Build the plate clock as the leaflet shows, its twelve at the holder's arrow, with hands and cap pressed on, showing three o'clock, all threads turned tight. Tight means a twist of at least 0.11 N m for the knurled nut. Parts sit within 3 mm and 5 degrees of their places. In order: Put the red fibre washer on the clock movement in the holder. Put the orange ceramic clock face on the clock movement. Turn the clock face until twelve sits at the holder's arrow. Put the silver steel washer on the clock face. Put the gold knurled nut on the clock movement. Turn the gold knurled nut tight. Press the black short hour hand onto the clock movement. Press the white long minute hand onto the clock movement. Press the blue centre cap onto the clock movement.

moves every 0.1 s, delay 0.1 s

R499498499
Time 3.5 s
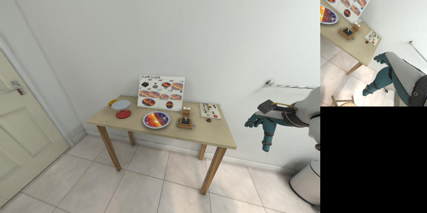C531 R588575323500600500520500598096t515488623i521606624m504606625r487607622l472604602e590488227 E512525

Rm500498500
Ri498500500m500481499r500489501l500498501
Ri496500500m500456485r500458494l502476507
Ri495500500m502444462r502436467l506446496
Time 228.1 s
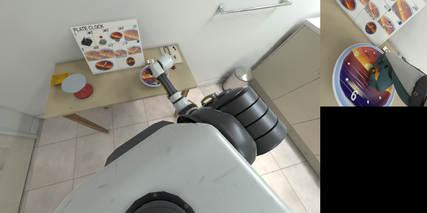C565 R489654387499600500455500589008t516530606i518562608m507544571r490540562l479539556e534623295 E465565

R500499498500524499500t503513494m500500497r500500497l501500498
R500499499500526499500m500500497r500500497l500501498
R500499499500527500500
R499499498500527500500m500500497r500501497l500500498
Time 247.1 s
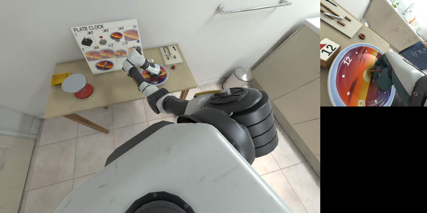C564 R490654385501600500600499505000t510540603i519556607m507545563r490543556l478542551e497606312 E465565

R495499505500513501500
hold
hold
hold
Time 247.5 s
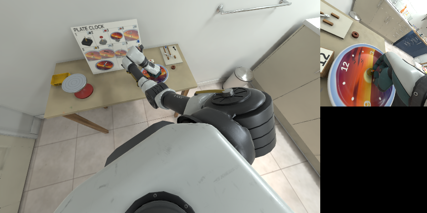C564 R490653385500600500600500493000t510541603i519556608m507545563r490543556l478542551e496603315 E465565

R499500501500500500500
hold
Rt509508496i503486492
R496499503
Rt507507498
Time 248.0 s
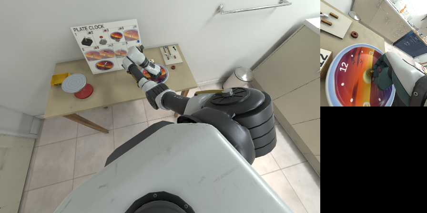C565 R490653385501600499600499493000t512543602i519553607m507545563r490543556l478542551e497604314 E465565

R495499504500497500500t507503499i502492495m500500502r500499501l501499501
R494499506500493501500t506494504i500502499m500499505r500499502l500500503
R494500507501486501500t504485504i498512500m500499506r500498505l501498507
R495500508501479501500t503483505i496514500m500498508r500498509l501498507
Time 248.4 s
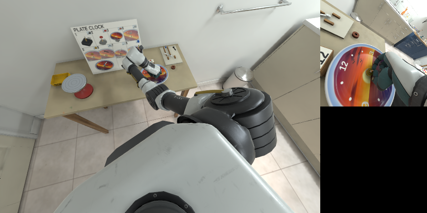C564 R490653385500600500600500501000t513543601i520556607m507544567r490542558l478541554e497605313 E465565

R495501506500468500500t505479507i497513501m499500507
R495501505500457501500t507478508i499506501
R494501504500450501500t509479506i500501500l500500501
R498500503500448499500t508489502m500500501
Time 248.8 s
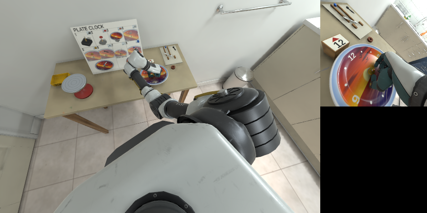C565 R489654386499600500586501551020t518521608i517569608m506544574r490540565l479539559e503615302 E465565

R500499501500449499500t501502499
R502498500501449500500t498507498
R502498499501449500500t497507498
R501498499501448500500
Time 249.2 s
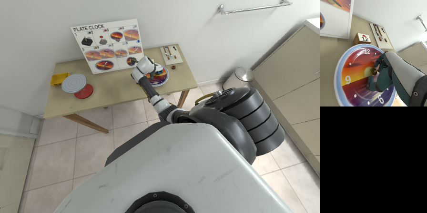C565 R490654387500600500533500595017t518524607i517568608m506543574r490540566l479539559e516622293 E465565

R499498500500448500500
R499498500500449501500t500501500
R499498500500452501500
R499499500500457501500
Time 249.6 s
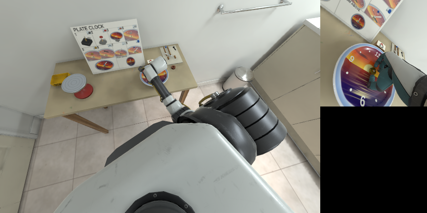C565 R489654387500600500465500594015t517526606i517568608m506543574r490540566l479539559e532624294 E465565

R499498500500470500500
hold
hold
hold
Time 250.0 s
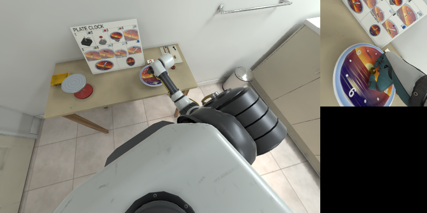C565 R489654387500600500441500581015t517526606i517568608m506543574r490540566l479539559e537622298 E465565

hold
Rt500504500i500495500
R500499499500502501500
Rt500504500
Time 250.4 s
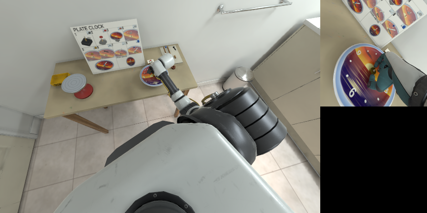C565 R489654387500600500442500582011t517528606i517565608m506543574r490540566l479539559e537622298 E465565

R499499498500503500500t500503500i500495500
Rt500499499i500498499
R499498499500503500500t500503498i501494497m500500498r500500498l500500498
R500499499500503500500t501507496i502492495m500500497r500500497
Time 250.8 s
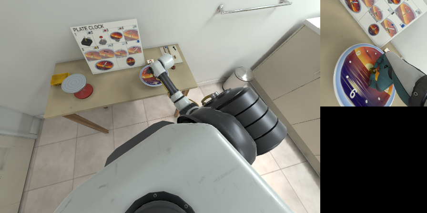C565 R489654387500600500445500583009t517529606i518563608m506543574r490540565l479539559e537622297 E465565

R500499499500504500500m500500497l501500497
R499499498500507500500t501509497i501490496m500500497r500500497
R499499499500511500500t501510496m500500497r500500497l501501498
R499499499500517500500t502510496i502488495m500500497l500500498
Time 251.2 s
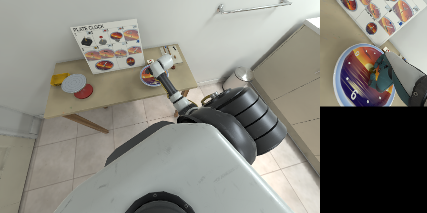C565 R489653387499600500453500588008t516530606i518563608m506543569r490540561l479540556e535623296 E465565

R500499499500522499500t503512495i502487494m500500497r500500497l500500498
R499500498500525499500m500500497l500500498
R499500498500527500500t504512494m500500497r500501497l500501498
R499500498500527500500m500500497l500501498
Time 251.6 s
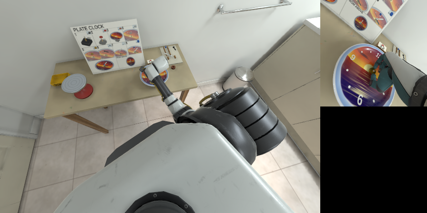C565 R489653387500600500482500598007t513530607i518562608m506543566r491540559l479540553e527624293 E465565

R499500499500526500500
R498500498500520499500t507512494m500501498r499501498l500501498
R498500498500514499500
R497500499500510500500
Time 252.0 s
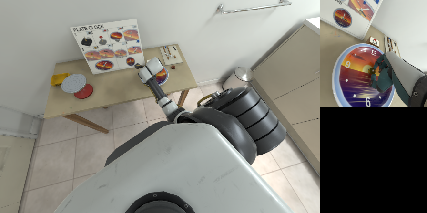C565 R490653387500600500510500599007t513531607i518561607m506544563r490542556l478541551e520624292 E465565

R497500499500509500500
R497500499500509500500
R496500499500511500500
R496501499499516500500
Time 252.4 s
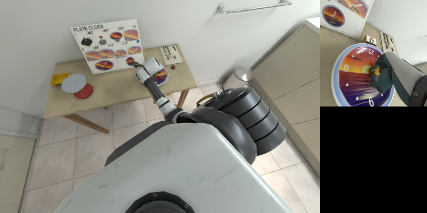C565 R490653387500600500522500597006t513531607i518561607m506544563r490542556l478542551e517623292 E465565

R496501499499521500500t508512493i502490495m500501500r500501500
R496501499500519500500
R495500499500514500500
R495500500500510500500
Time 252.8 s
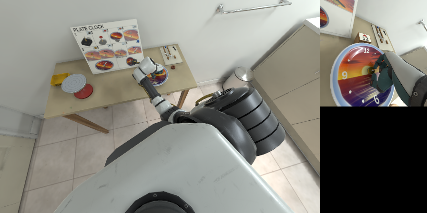C565 R490653387500600500545500590005t513533606i518561607m506545563r490542556l478542551e513622293 E465565

R495500501500509500500
R495499501500509500500t510510494r500501500
R494499501500510501500
R494499502500516501500
